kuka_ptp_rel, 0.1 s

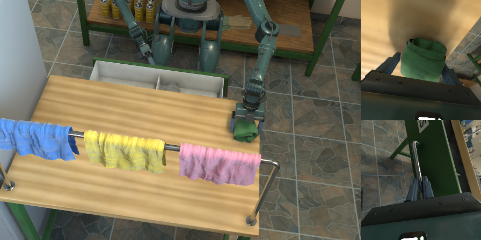R joints -38 36 -20 122 -142 11 -95, 284 -131 696, 68 57 -46, 56 0 83, 12. L joints 79 25 -82 38 77 -69 15, 686 303 821, 27 1 -96, -3 100 0, 100. Torso joints 334. Base. Camera 1755 58 2210, -61 -2 -79, -11 99 7

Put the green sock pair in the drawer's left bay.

R: GRIP(0.2)
L: PTP_REL {A1 0.00, A2 0.03, A3 0.00, A4 0.05, A5 -0.01, A6 0.00, A7 0.02}
L: GRIP(89.0)
